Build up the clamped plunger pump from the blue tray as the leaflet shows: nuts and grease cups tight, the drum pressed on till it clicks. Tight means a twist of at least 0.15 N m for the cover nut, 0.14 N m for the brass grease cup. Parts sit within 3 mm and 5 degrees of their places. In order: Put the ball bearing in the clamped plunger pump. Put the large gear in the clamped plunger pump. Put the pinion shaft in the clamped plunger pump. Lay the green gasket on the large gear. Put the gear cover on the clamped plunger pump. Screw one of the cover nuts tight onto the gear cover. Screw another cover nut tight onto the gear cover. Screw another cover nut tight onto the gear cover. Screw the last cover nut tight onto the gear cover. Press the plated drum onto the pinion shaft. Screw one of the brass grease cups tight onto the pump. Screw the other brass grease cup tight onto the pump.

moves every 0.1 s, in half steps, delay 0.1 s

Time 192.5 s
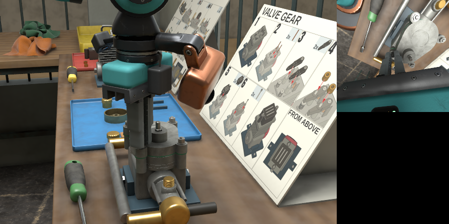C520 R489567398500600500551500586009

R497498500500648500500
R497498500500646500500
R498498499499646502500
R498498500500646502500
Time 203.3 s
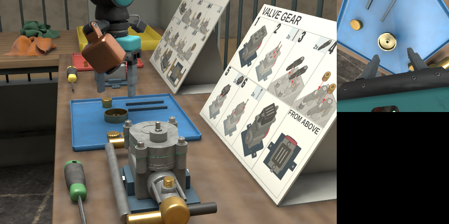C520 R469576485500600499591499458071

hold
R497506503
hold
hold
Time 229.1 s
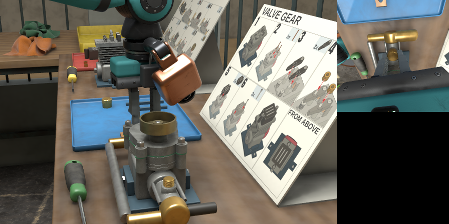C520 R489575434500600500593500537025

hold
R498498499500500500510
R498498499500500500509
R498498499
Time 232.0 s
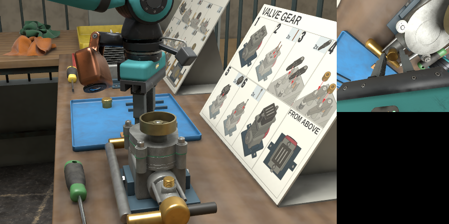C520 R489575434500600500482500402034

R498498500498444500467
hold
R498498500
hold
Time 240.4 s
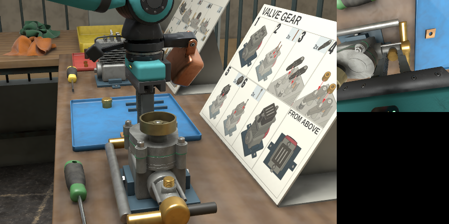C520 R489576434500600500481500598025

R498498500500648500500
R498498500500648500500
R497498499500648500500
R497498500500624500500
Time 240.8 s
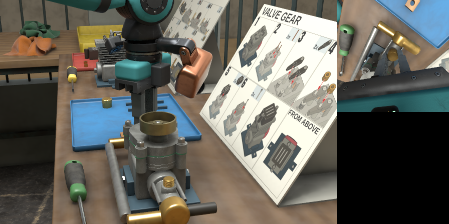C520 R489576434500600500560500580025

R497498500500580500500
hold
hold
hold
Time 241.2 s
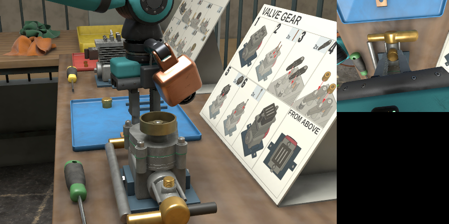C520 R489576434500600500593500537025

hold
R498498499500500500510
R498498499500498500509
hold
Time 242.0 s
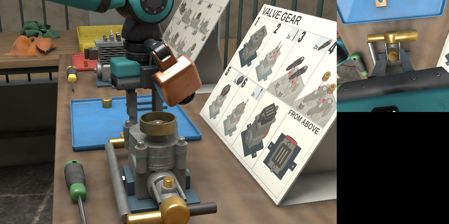C520 R489576434500600500593500538034

R498498499500408500500
R498496499500396500500
R498496499500392500500
R499498499501398499500
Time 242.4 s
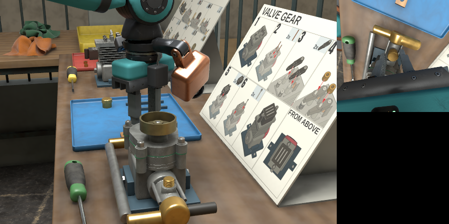C520 R489576434500600500563501577034

R497498500502426499500
R497498499502460499467
hold
hold
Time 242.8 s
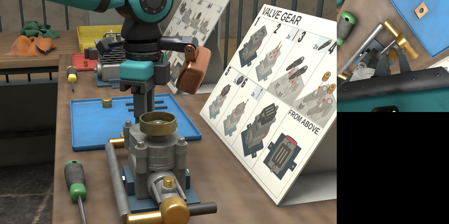C520 R489576435500600500529500596026

R499498498500500500500
R499498498500504500500
R499498498500528500500
R499498498500558500500
R499498498500580500500
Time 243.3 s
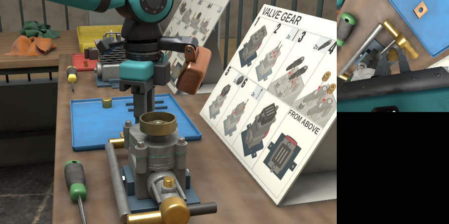C520 R489576435500600500534500594025

R499498498500586500500
R499498498500564500500
R497498500
R497498500500514500500
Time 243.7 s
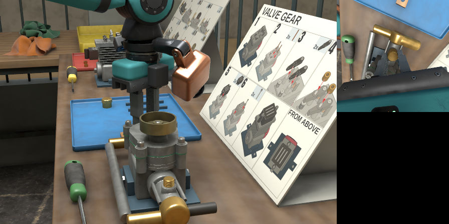C520 R489576434500600500569500572025

hold
hold
hold
R499498499500546500500
R499498499500582500500
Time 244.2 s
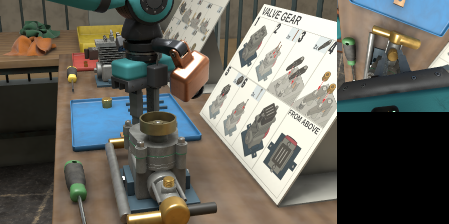C520 R489576434500600500571500570025

R499498499500582500500
R498498499500552500500
hold
hold
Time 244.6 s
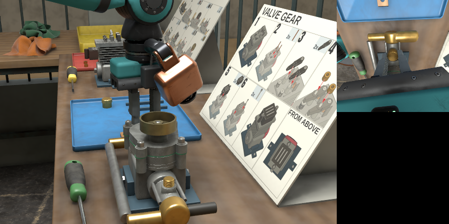C520 R489576434500600500592500539025

hold
hold
R498498499500500500510
hold
hold
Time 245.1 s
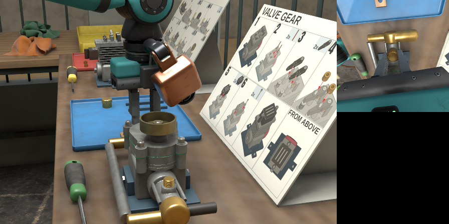C520 R489576434500600500593500537028

hold
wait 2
R495474509500494500500
R489454522500484500504
R477452553500458500500
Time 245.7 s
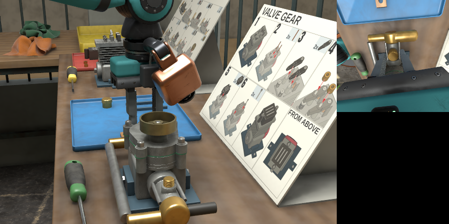C520 R489574435500600500593500538035

R464470585500434500500
R456490612500414500500
R452502623500406500500
R449506626500404500500
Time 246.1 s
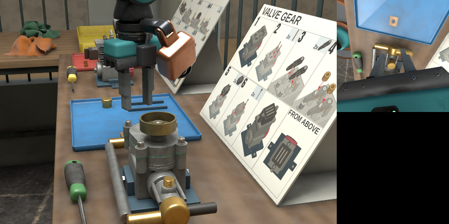C520 R484569449500600500573500568039

R451508626501402501500
R450510626501402502500
R451510627503402501500
R452510627503402501500
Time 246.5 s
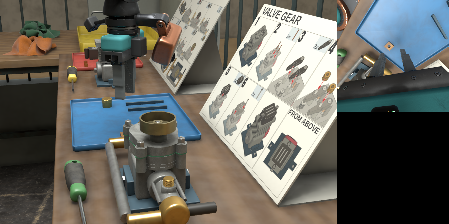C520 R476571469500600499527501596039

R450508626502402502500
R450510625502402502500
R451510625502404500500
R451510624502404500500
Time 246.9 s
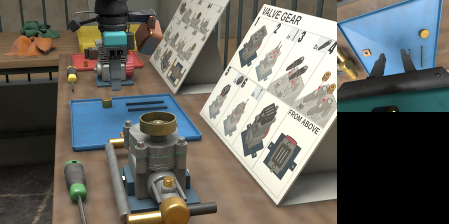C520 R468573490500600499472501596039

R452512619502408501500
R461522595502426501500
R473530566502448501500
R485526535501472501500
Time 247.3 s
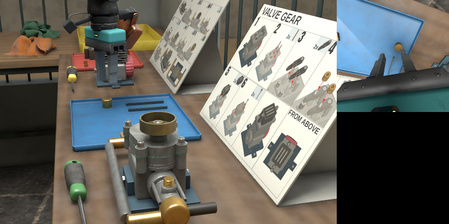C520 R461575508501600499431501572039

hold
R497504503
hold
hold
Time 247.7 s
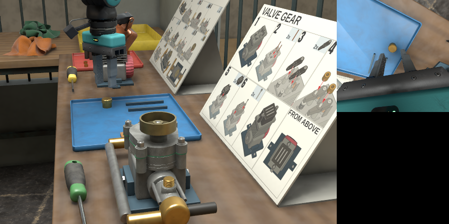C520 R460578511500600500425500566039

hold
hold
R500498497
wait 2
R500516497
R500534497
R500548497
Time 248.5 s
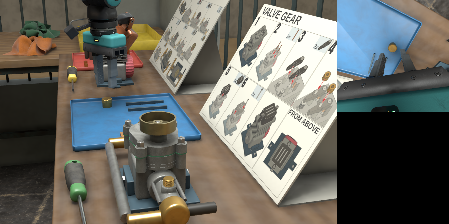C520 R460579511500600500425500566039

R500548497
R499540496
R499532496
R497518497
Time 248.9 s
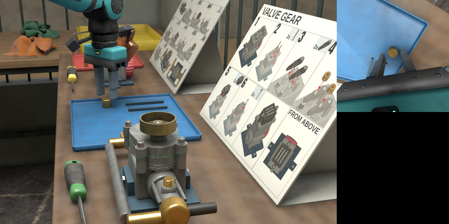C520 R460587511500600500425500566039

hold
R499500498
hold
hold
R499498498500500500462
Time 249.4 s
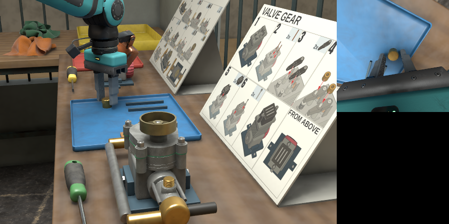C520 R460590511500600500425500566039

hold
hold
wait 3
R499468487
R502442472
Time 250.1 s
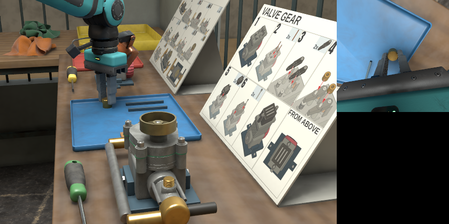C520 R460590511500600500425500566025

R508428434
R514434397
R517446371
R518454359
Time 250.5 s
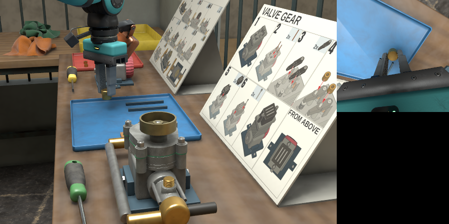C520 R461581503500600500425500566025

R518458357499498498500
R520460355
R518460354
R522460354
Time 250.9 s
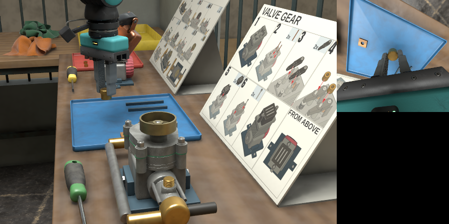C520 R465574480500600500424500565025

R525458354
R529458356
R534458358
R538458360
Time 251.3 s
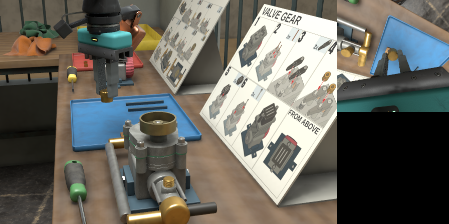C520 R469567457500600501424499565025

R545456362497498500500
R549456363
R553456365
R558456367
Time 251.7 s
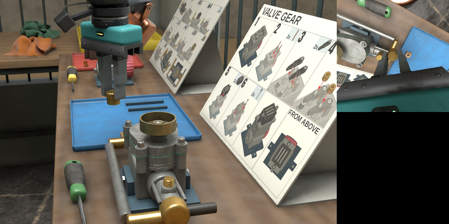C520 R476561435500600501424499565025

R562456369499498498500
R568456369
R569456371
R569462370
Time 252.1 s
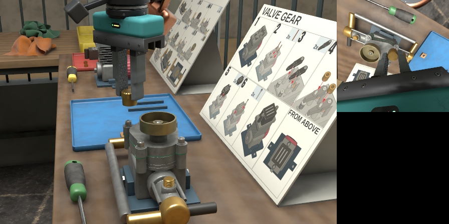C520 R485554414500600501423499564025

R566486376
R561520385
R547568415
R529604447
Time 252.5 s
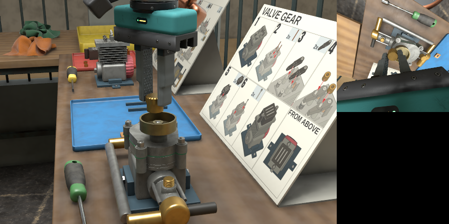C520 R496551394500600501423499564025

R512612477497498500500
R504598492
R499562498
hold
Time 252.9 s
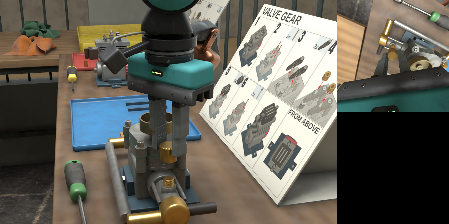C520 R500567387500600500423500564025

hold
hold
hold
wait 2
R498498501
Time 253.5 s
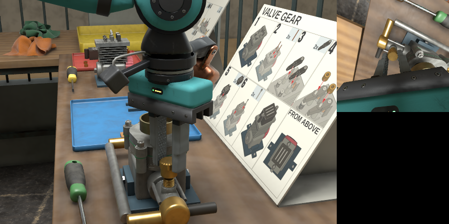C520 R500571387500600500423500563025

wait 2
R497508500
R497516500
R497522500
R498520501
R498514501
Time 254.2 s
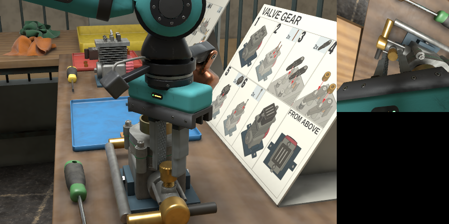C520 R500573387500600500423500563025

hold
hold
hold
R497502500500548500500
R497502500500594500500
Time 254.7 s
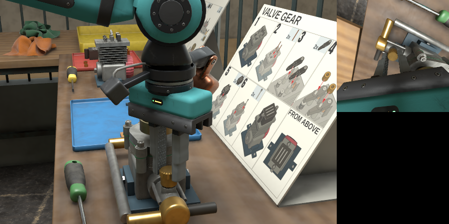C520 R500575387500600500423500563025

R497502500500632500500
R497502500500644500500
R497502501500648500500
R498502501500650500500
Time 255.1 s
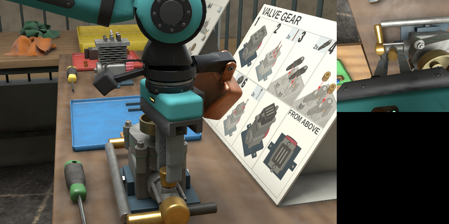C520 R500575387500600500462500592025

R498502500500650500500
R498502500500650500500
R498502501500650500500
R498502501500650500500
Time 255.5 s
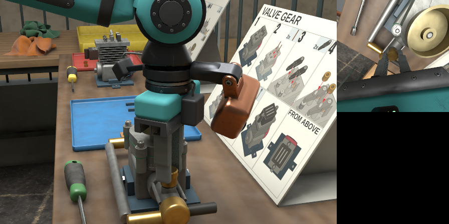C520 R500575387500600500552500585025

R499502501500650500500
R499502502500650500500
R497502501500648500500
R498502502500648500500
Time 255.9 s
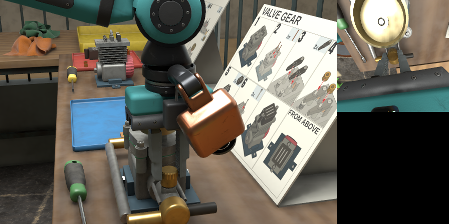C520 R500575387500600500598500518025

R498502502500650500500
R499502502500650500500
R498502501500650500500
R498502501500642500500
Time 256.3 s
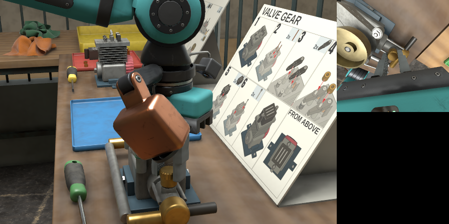C520 R500575387500600500579500439025

R499502502500604500500
hold
hold
hold
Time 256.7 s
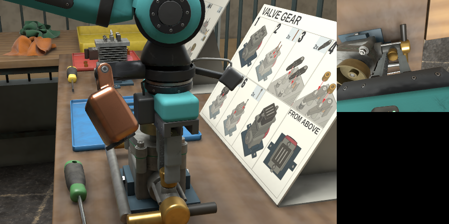C520 R500575387500600500527500404025

hold
hold
R499502502500500500510
R499502502500500500509
hold
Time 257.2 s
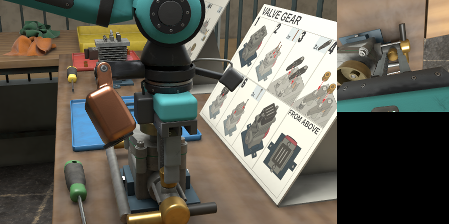C520 R500575387500600500525500403028

R498498499
R498496499500476500500
R498496499500432500500
R498496499500388500500
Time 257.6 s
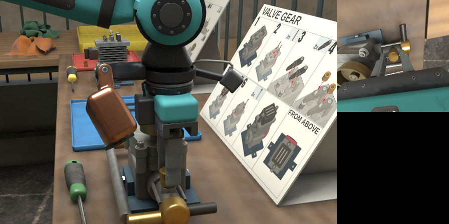C520 R500575387500600500527500404034

R498496499500362500500
R498496499500354500500
R499498499500352500500
R497498500500352500500
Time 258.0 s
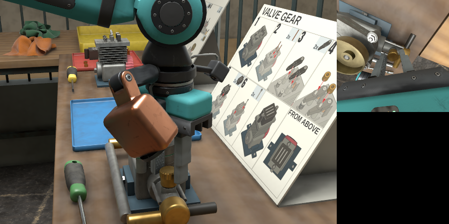C520 R500575387500600500582500442034

R498498501500352500500
R498498500502352500500
R498498500502352498500
R498498500500352498500
